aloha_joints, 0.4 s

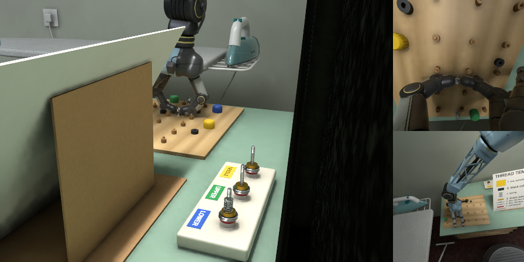R joints -5 57 41 104 -51 43 -102, 572 381 777, -7 0 -100, -100 6 7, 9, tips 0 -20 158, 30 124 157, 0 13 160, -30 124 157. Torso joints 496. Camera 843 -566 1077, -21 92 -34, 97 23 2
[-0.093, 0.996, 0.723, 1.820, -0.887, 0.749, -1.778, 0.06, 0.000, -0.020, 0.158, 0.030, 0.124, 0.157, 0.000, 0.013, 0.160, -0.030, 0.124, 0.157, 0.496]

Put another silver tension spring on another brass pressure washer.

[-0.085, 0.980, 0.734, 1.826, -0.875, 0.759, -1.784, 0.00, 0.000, -0.017, 0.157, 0.030, 0.117, 0.163, 0.000, 0.009, 0.158, -0.030, 0.116, 0.164, 0.496]
